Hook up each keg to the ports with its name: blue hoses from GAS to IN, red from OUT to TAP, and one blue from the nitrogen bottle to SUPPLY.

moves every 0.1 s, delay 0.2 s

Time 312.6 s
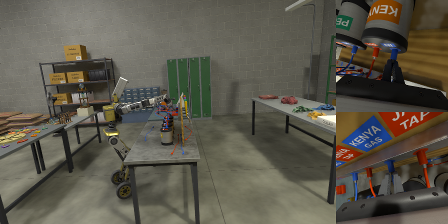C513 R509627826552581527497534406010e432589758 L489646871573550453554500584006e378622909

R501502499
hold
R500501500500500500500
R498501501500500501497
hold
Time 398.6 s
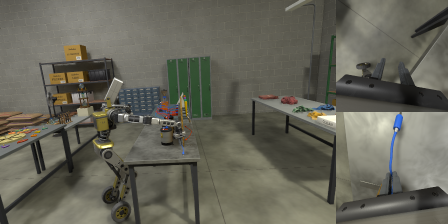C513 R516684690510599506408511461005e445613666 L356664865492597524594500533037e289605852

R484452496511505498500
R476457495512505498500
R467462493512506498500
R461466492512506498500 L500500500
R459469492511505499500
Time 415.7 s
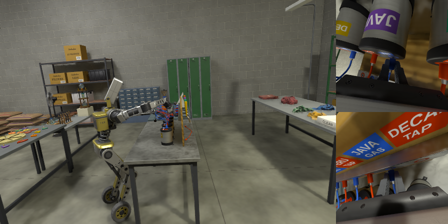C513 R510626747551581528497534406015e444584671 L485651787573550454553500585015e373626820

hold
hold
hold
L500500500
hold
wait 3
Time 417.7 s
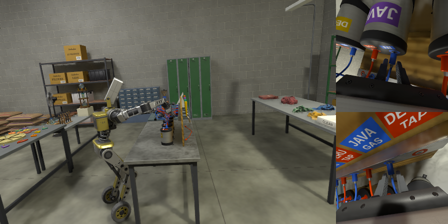C513 R505627747552581527496534406023e443584668 L486646786573551454553500585023e374623820

hold
hold
R500500500500500500484 L500500500500500500484
hold
hold
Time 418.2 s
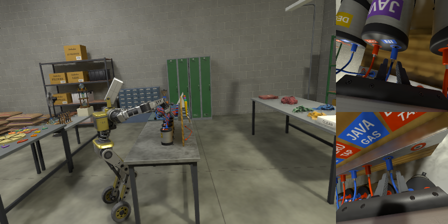C513 R503627747551581527496534406017e443584668 L486645786573550454553501585011e374622820

R500500500500500500497 L500500500500500500497
hold
hold
R501500500500499500507 L500501500500500500508
R504500500 L500505500501500501500
R508501499500501499500 L500511500501500502500
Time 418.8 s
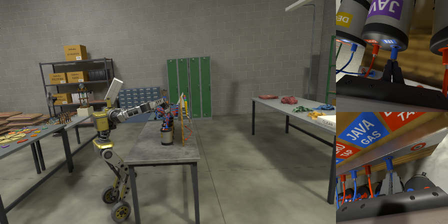C513 R503627747551581527496534406005e443584668 L486645786573550454553500585005e374622820

R512501498500501497500 L499516501502501503500
R515500497500501497500 L499522502503501505500
R517501496500502496500 L499527502503500506500
R519502496 L499531502503500507500
R521502495500502496500 L500534503503500508500
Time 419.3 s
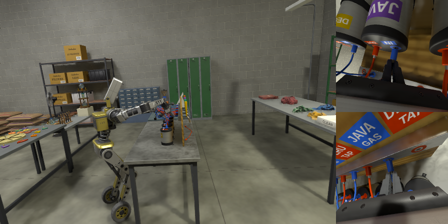C513 R505627747552581528496534406006e443584669 L486645786573551454553499584006e375622819

R521502494 L499535503504500508500
R522502494500503496500 L499537503
R524502494 L499539503504500509500
R524502494500503495500 L499540503
hold
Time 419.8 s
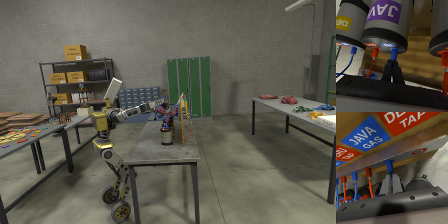C513 R506627747553580528497534406006e443585669 L485646786573551455553498585006e375623819

hold
hold
R515502496500502499500 L501527502502501507500
R508502498500501501500 L502514501500501504500
R502502500500501501500 L502506500499500502500
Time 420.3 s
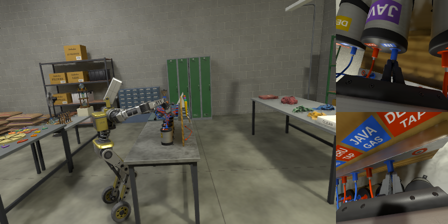C513 R506627747553580528497535406006e443585669 L485646786573551455553498585006e375623819

R499501501500501501500 L501500500499500500500
L501498500499500500500
hold
L501501500
R503500500 L501503500500500501500
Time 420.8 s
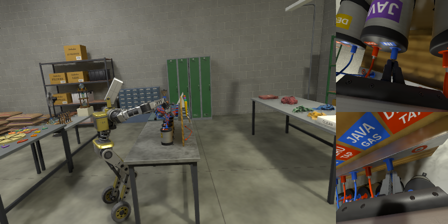C513 R505627747551582528496534406005e443585668 L486646786573550454553500585006e374623820

R504500500500500499500
R503501500 L500503500
hold
hold
R501501500500500500500
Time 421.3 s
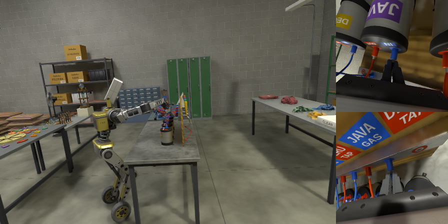C513 R505627747551582528496534406005e443585669 L486646786573550454553500585006e374623820

hold
hold
hold
R501501500
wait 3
R501500500500500500531 L500503500501500501531
hold
L501501501500500500500
hold
hold
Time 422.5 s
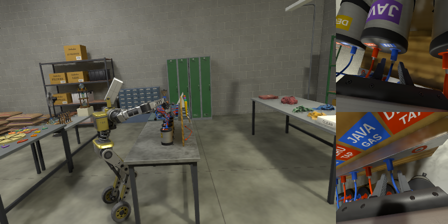C513 R505627747551582528496534406036e443585669 L486647786573551454553500585037e374623820

R500498500 L497500501
R500493499 L492498505
R498487499 L485496511
R496482499 L479495515
R494476498 L473496520
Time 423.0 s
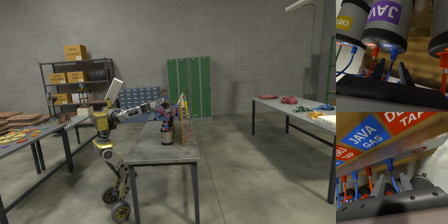C513 R505626747551582528496534406036e443584668 L484646787573551454553500585037e373623822

R492471498 L468498525
R490465497 L464503531502501502500
R488461497499501500500 L462508535506503506500
R482468495498502502500 L463511535509505509500
R473483492497504504500 L465513533511506511500
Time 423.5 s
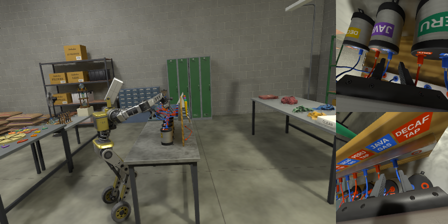C513 R501612746551582528496534406036e441580667 L468645799572552455553500585037e358625838

R469503491497505504500e494494491 L465513532513506512500
R470523492497505505500e496500489 L464512531513506512500
R471535492496505505500 L462512527513506512500
R472538492495505505500 L460512523513506512500
R472537492496505506500 L457510517514506513500
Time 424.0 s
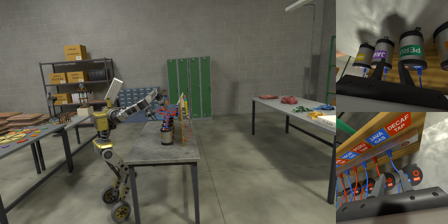C513 R487607742548586520487529405036e438576664 L448652817555574462562494578037e346619847

R472536492496505506500 L454509512514506513500
R472537492496505506500 L453509508513506512500
R471537493496505505500e501505499 L453508506513506512500
R471536493496506505500e502504501 L453508505513506513500
R472536492496506506500e504506503 L453507505513506513500
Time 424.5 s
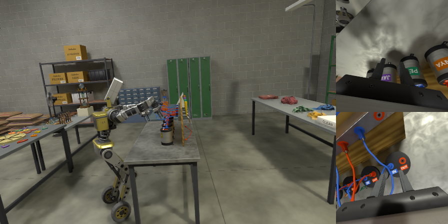C513 R470630737539592507474519405036e439581661 L421658826530593480573491568037e333612853

R472536492496505506500e504506504 L453507506513505512500
R472536493496505505500 L453507506513506512500
R473534493496505505500 L453506506513506512500
R475531494497504505500 L455505505513505512500
R478527494497504504500 L460505504511505511500
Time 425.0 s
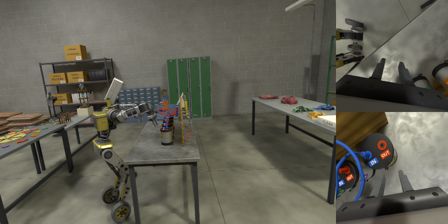C513 R454650732531595496463508407036e441584664 L394662828506600502582494557037e324609855

R481523495497503504500 L466505504509504510500
R485519496498502503500 L473504504508503508500
R489515497499502502500 L480502503506503505500
R493509498 L487501501503502503500
R497503500
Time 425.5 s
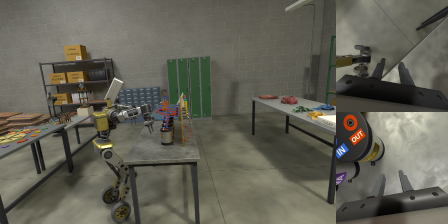C513 R444662729524596490458501409036e443588667 L376664830490598520586499550037e319608856

L500500500500500501500
hold
R500500500
hold
B499500501
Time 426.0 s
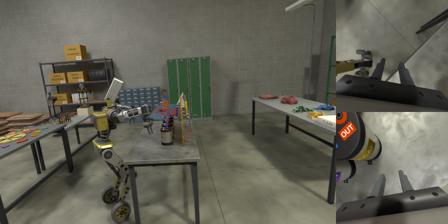C513 R442664729523597489457501410036e444589668 L373664831487597522587501549037e318608856

B495500506
B487500516
B477499527
R499499500 L498500500 B468499537
B460499547
R499500501 B453498555
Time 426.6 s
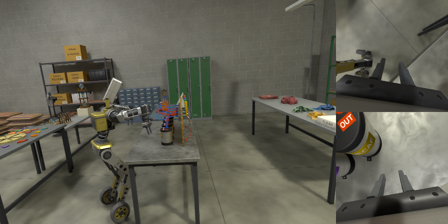C513 R436665731524597491462500407036e441589671 L361664829485597521584501554037e301608849

B447497562
R500500500500500500500 L499499499 B443496568
B439496573
B436495576
B435495577
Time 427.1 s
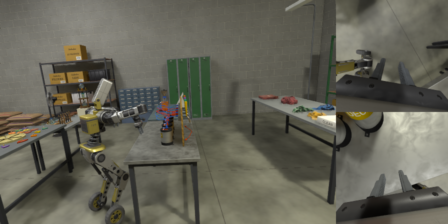C513 R411665737525597496485500401036e429589680 L315664814481597517569501572037e249608818

B435495577
R500500500 B437496575
L500500500 B439496573
B443496568
R501500500 B448497562
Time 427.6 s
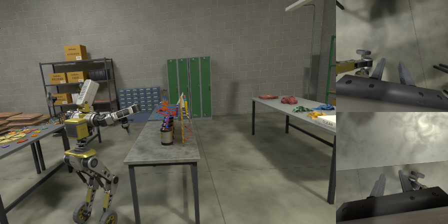C513 R382665736526597503511500401036e416589685 L268664784477597512548501588037e209608776

B454497555
B461498547
L501500501 B468499538
B477500527
R501500500 L501500501 B486500517
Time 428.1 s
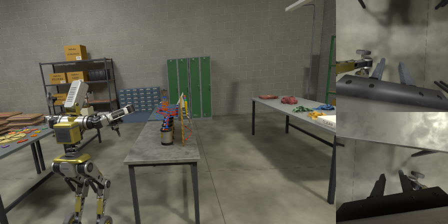C513 R356664728524597509535500406036e401589687 L234664747475597506525500597037e177608723

L502500501 B494500506
R501501500 B495500496
B490500485
B480500475
R500500498500501500500 B471501465
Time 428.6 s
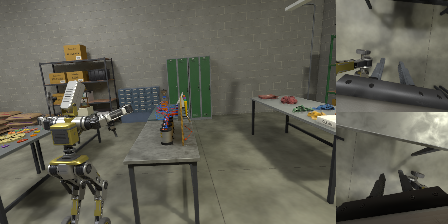C513 R353665724524597510538500408036e400589682 L231664740475597505522501598037e176608716

L500500499 B464502457
R500499499 L500500500 B458502449
B452502441
R501499499 L501499499 B447503435
B444504430
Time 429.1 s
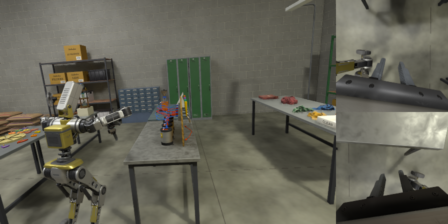C513 R360665697525597506524500403036e401589652 L242664730476597508535501594037e184608714

L500500500 B441504426
B438504423
B437505422
B438505422
B439505423
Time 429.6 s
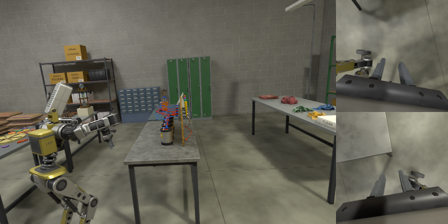C513 R364665643526597499497500400036e391589588 L259664707479597515559501580037e199608707

B441504426
B444504431
B449503436
B454502442
B460502450
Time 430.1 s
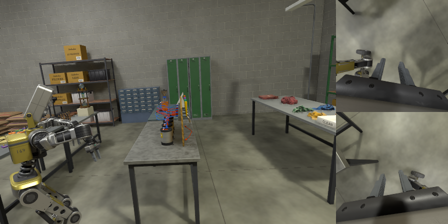C513 R351664586524597492468500405036e361589526 L269664678484597520580501560037e212608696

B466502458
L499501501 B474501467
R500501501 B482500477
R501501501 B490500487
R501500502 L500500501 B498500494
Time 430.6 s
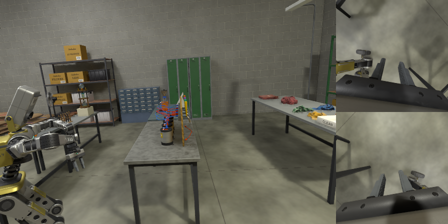C513 R335664554523597488452500412036e333589493 L270664659488597523590501544037e218608687

B506500493
B515499484
B523499472
R501501499 B531499462
L501501500 B539499453
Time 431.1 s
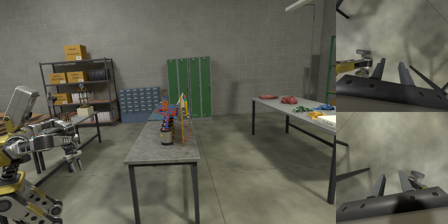C513 R336664549522597486447500415036e332589487 L277664657489597524592500539037e229608689

B545498445
B551497438
R500501499 L501500499 B556496433
B560496428
B562496424
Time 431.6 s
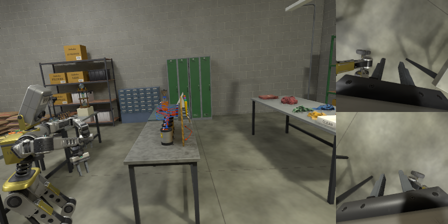C513 R352664538519597483432500426036e336589479 L314664655494597525598501522037e269608695

B563495422
B564495422
B564495423
B562496425
B559496428
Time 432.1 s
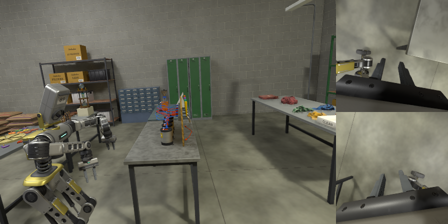C513 R374665511513597478412500452036e341589459 L376664635502597526599501490037e353608685

B555496433
B551497439
B545498446
B538499454
B530499463
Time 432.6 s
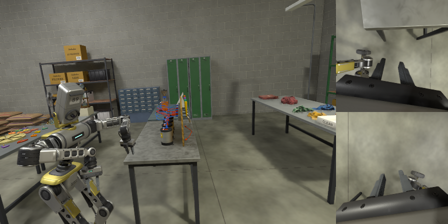C513 R386665486506597475403500476036e340589444 L419664604508597525594501465037e408608660

R500499501 L499499501 B522499473
B514500483
B506500493
L500500501
hold
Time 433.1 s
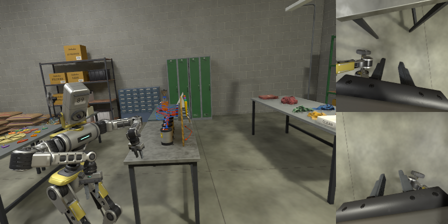C513 R389665474503597475401500487036e339589439 L435664588511597523589501454037e426608648

hold
hold
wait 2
B502500501
B507500503
B514500505
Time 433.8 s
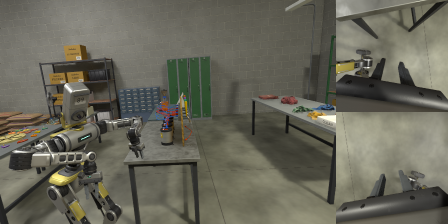C513 R389664474504597475401500487036e339589439 L435664589511597523589501454037e426608648

B520500507
B526500510
B531500512
B536501514
B541501515
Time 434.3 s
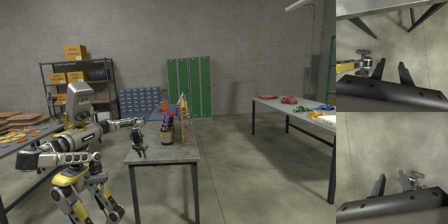C513 R399664473504597475401500484036e350589436 L442664588511597524590501456037e432608647

B546501517
B550501519
B554501520
B557501522
B561501523
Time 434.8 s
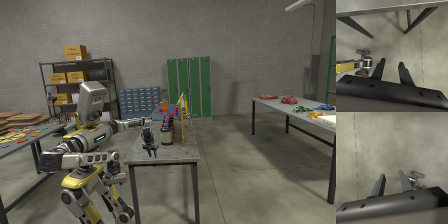C513 R427664469506597475402500478036e380589430 L463664587509597524593501462037e448608645

B564501524
B567501525
B568502526
L500500501 B570502527
B571502527
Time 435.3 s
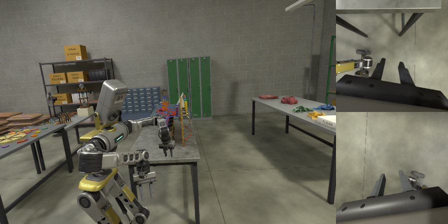C513 R472664466508597476405500469036e435589422 L496664587507597525596501472037e479608644

B572502527
B572502527
B572502527
B571502527
B569502527
